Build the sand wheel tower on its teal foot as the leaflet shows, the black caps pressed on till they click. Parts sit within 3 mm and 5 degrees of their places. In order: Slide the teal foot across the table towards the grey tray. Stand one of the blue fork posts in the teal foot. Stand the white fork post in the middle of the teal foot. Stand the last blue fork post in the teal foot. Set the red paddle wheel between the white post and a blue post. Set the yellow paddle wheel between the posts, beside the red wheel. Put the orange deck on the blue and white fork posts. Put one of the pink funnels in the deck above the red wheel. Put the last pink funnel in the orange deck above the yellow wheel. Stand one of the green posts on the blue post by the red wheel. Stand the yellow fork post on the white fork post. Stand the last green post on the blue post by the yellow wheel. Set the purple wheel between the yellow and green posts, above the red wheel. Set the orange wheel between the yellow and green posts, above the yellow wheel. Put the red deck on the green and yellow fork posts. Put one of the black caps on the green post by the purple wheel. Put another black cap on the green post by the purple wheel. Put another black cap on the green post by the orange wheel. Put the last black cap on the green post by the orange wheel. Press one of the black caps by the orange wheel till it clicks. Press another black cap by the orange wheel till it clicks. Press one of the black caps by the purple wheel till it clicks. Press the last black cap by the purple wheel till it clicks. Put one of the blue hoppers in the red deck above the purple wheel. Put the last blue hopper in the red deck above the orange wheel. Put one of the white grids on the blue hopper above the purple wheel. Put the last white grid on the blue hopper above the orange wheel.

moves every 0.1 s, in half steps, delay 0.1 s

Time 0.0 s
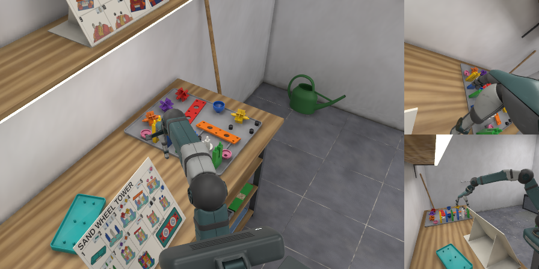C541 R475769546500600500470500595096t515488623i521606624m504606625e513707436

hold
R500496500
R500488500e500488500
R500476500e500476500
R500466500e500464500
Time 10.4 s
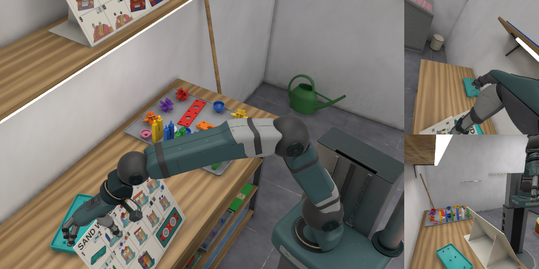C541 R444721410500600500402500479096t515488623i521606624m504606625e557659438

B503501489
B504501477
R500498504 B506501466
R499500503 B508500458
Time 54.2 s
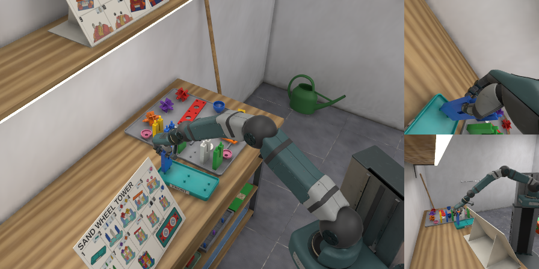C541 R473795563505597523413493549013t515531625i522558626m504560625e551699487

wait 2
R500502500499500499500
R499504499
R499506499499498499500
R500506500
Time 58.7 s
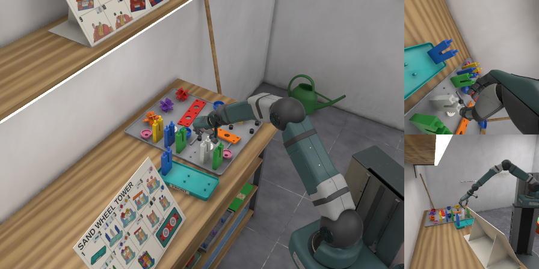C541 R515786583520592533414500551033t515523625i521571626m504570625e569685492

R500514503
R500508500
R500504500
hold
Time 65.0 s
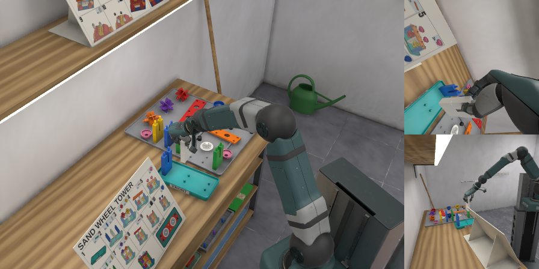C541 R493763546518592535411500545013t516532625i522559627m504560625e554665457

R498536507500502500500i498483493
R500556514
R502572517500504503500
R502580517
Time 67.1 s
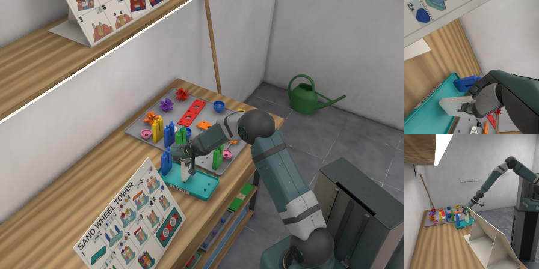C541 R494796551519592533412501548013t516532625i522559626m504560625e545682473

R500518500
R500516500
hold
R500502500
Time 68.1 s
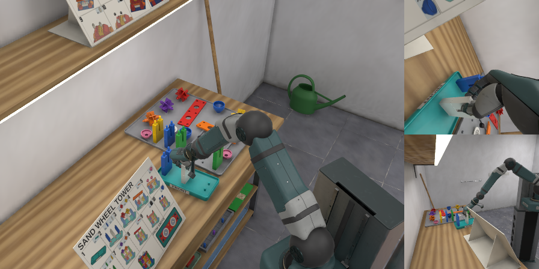C541 R494800552519592533412500548015t516530625i522560627m504560625e544685474

Rt500491500i500512499m500510500
Rt499492499i499512499
Rt499496499i499508499
Ri499502500
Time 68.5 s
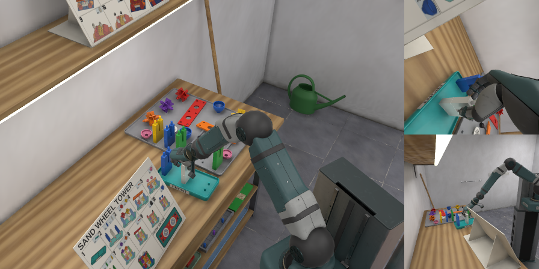C541 R494800552519592533412500548033t515522625i521571626m504570625e544684474

Rt500501500i500499500
hold
R501488499
R501466499
R501440501499502501500
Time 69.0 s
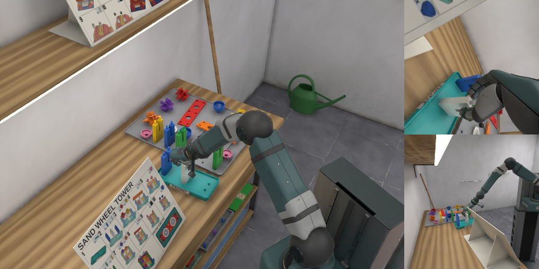C541 R494797551519592533412500548033t515523624i521571626m504571625e545682473

R501418504497508506500
R501406507493516510500
R503404509488522514500
R504404513487528518500
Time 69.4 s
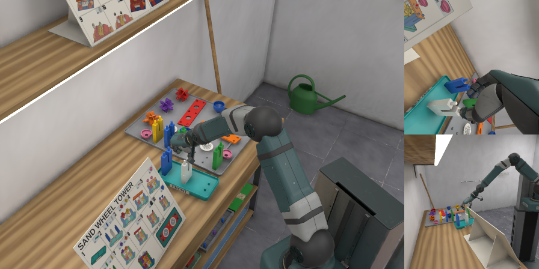C541 R494779552516595527418497557033t515523624i521571626m504571625e550674467

R505404514485530519500
R505404514485530519500
R504406513487530518500
R504420510488524517500
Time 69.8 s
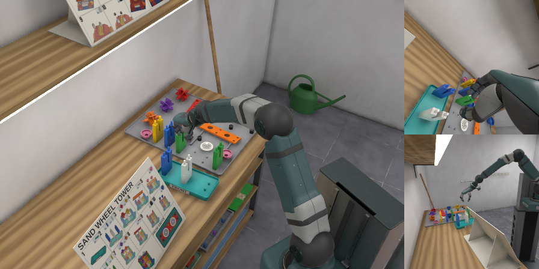C541 R494761555508598516431494572033t515523624i521571626m504571625e554669463

R504440507491518511500
R503462506496512507500
hold
hold
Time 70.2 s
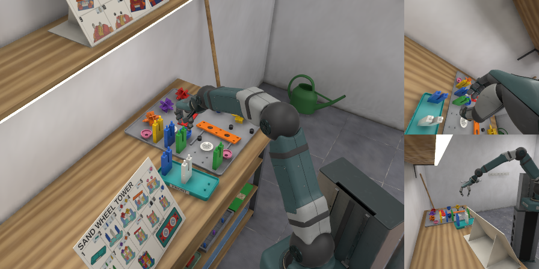C541 R495750556501599510441493580033t515523624i521571626m504571625e557666460

hold
B499500503
R500500500500500500500 B497500513
B494500526
R499500499 B490500540
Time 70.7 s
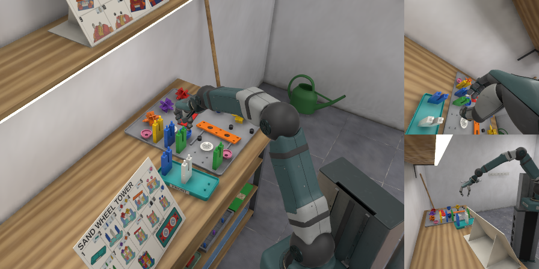C541 R493750555501599510440493580033t515523624i521571626m504571625e557666460

B487499551
B485499561
B484499568
R499500498 B483499573
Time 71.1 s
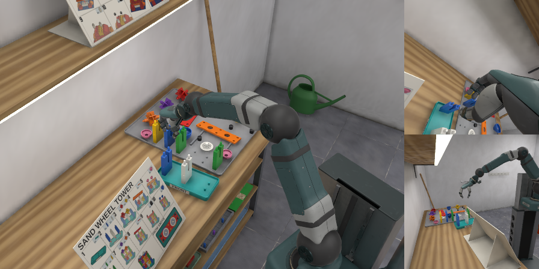C541 R479750541500599510429493570033t515523624i521571626m504571625e556666457

B482499576
B481499576
B482499573
B484499567
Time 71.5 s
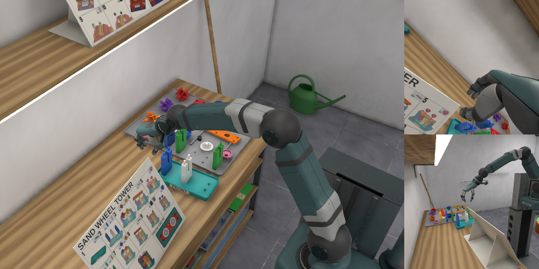C541 R463750518497599510415493552033t515523624i521571626m504571625e556666452

B486499559
B489499549
B492499537
R500500500 B495500524
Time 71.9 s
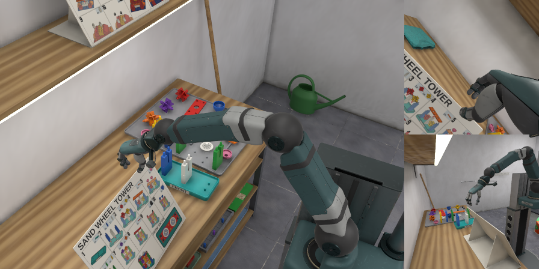C541 R453750497496599509407493536033t515523624i521571626m504571625e557666449

B497500510
R500500502 B493500500
B484500494
B472500489
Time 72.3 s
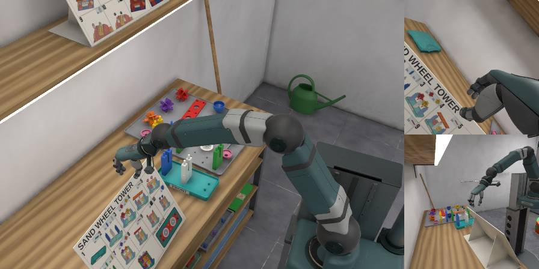C541 R452750493496599509406493533033t515523624i521571626m504571625e558666451

B461500483
B451501479
R500498502 B444501476
B438501476
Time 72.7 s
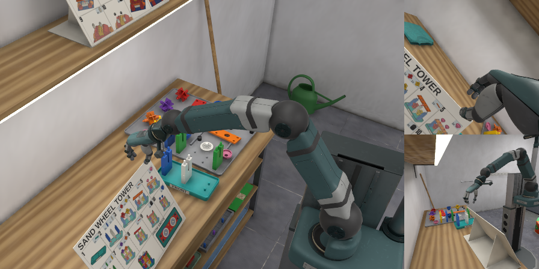C541 R460750513496599509407493536033t515523624i521571626m504571625e564666465

B434501476
B432502474
B433502474
R502500501 B437502476
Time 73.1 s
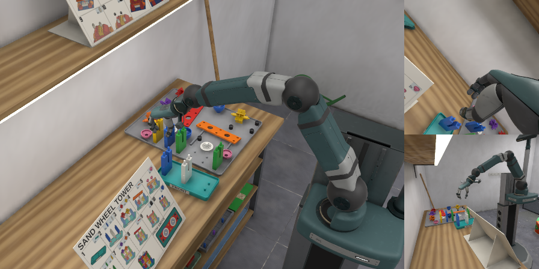C541 R476750549497599510410493543033t515523624i521571626m504571625e577666493

B442501479
B448501481
R499500498 B457501484
B468501488
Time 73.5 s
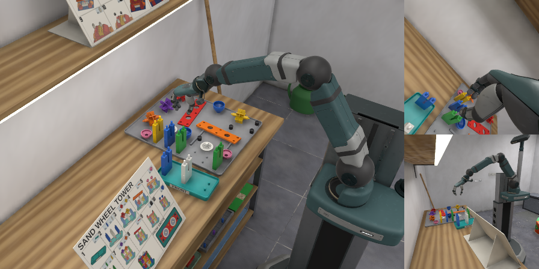C541 R496750583497599510413493549033t515523624i521571626m504571625e593666523

B479501493
hold
hold
hold
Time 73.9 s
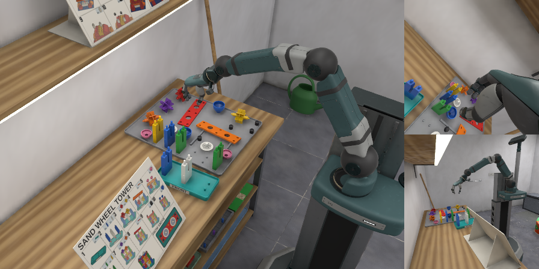C541 R501750593497599510414493551033t515523624i521571626m504571625e596666528

hold
hold
hold
hold
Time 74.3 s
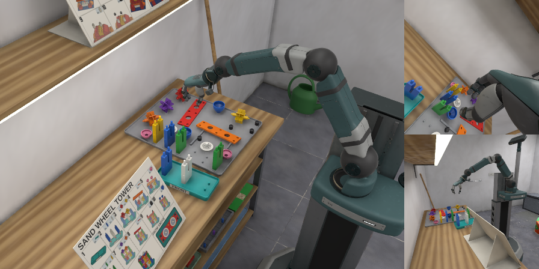C541 R501750592497599510414493551033t515523624i521571626m504571625e596666528

hold
hold
R488514507 B500500500
R473532514
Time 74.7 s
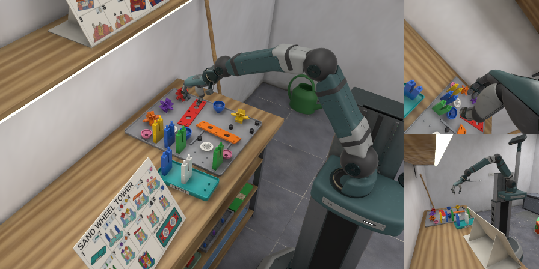C541 R501750592497599510414493551033t515523624i521571626m504571625e595666528

R456554525
R445566531
R440574533
R438576534498500501500
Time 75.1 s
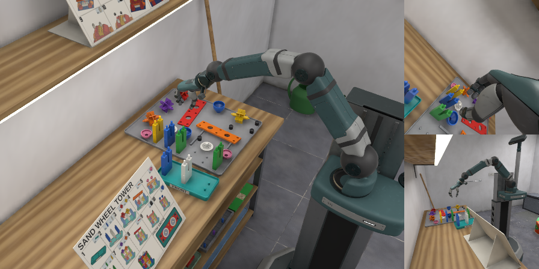C541 R493760596498600509414493551033t515523624i521571626m504571625e587674533

R436578535
R435578533
R447574529
R459566522
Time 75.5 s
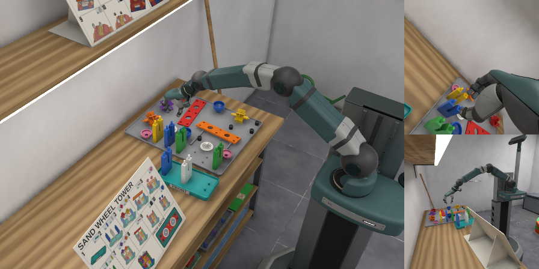C541 R479776604498600508414494551033t515523624i521571626m504571625e575693541

R475554514
R489540506
R498524501
R500508500
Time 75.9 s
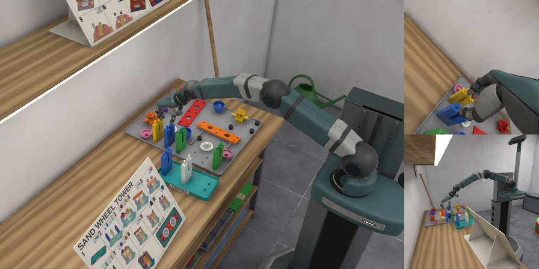C541 R473788607498600508414494551033t515523624i521571626m504571625e570706544

R500502500
hold
hold
hold
R501516502
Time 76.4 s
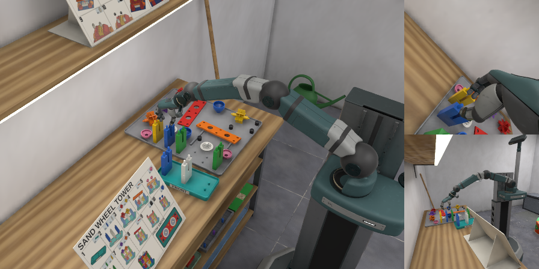C541 R473789607497600508414493551033t515523624i521571626m504571625e570707544

R499534503
R499544503
R500544500501500502500
R500540500
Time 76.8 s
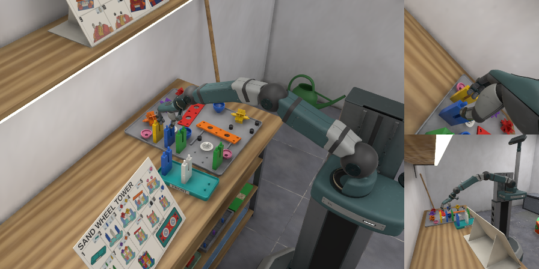C541 R473795607497600508414494551033t515523624i521571626m504571625e569710545

R500536500
R500522500
hold
hold
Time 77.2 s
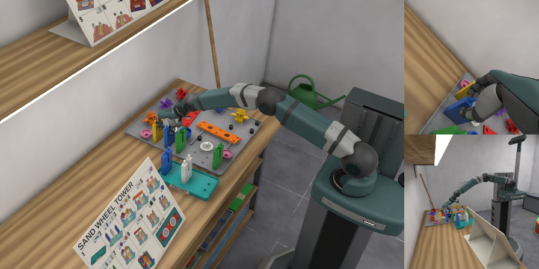C541 R473802607497600509414493551033t515523624i521571626m504571625e568714546

hold
Rt500505500i500494500m500495500
hold
Rt500505500i500494500m500495500
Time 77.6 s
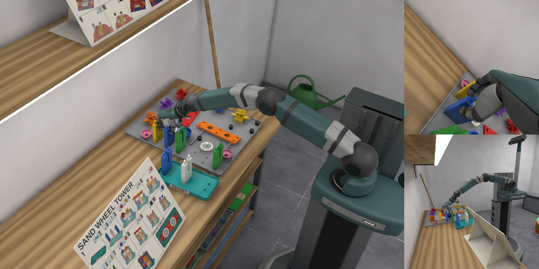C541 R473802607497600509414493551028t515525624i521568626m504568625e568714546

Rt500504500i500494500m500495500
Rt500504500i500494500m500495500
Rt500504500i500494500m500495500
Rt500504500i500493500m500494500
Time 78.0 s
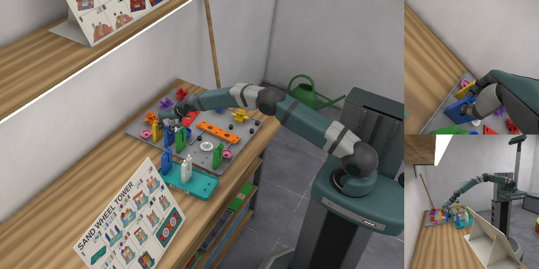C541 R473802607497600509414493551017t515530624i521561626m504562626e568714546

Rt500499500i500499500m500494500
Rt500505498i500496498m500499499
Rt501514496i499492497m500498498
Rt502522493i499488495m500497497
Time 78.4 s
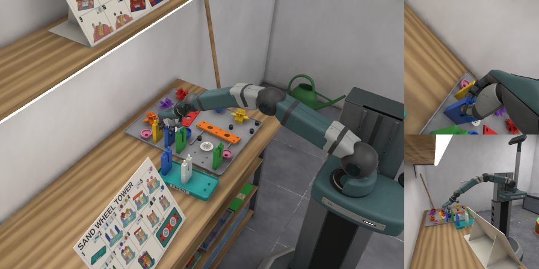C541 R473802607497600509414493551014t515530624i521559626m504559625e568714546

Rt502522493i499487495m500495497
R500496500i499486494m500494497
R500478500i499486495
R500456500
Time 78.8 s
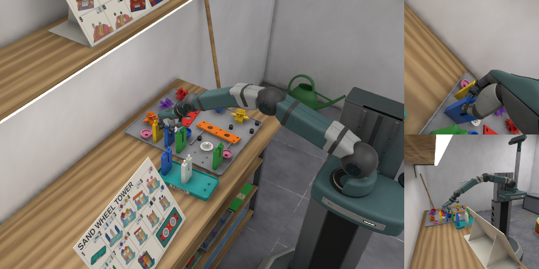C541 R473801607497600509414493551013t515531624i521558625m504560625e568713546

R500436500
R500422500
R500406500
R502396499
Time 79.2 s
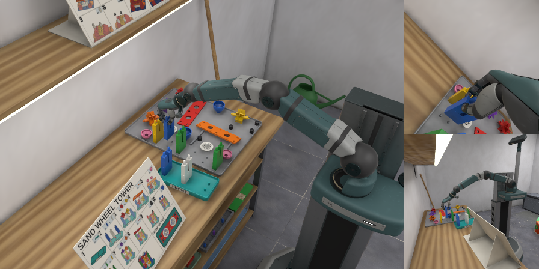C541 R473787607496600509414492551013t515531624i521558626m504560625e569707545

R511400494
R520412484
R543442467
R564470448
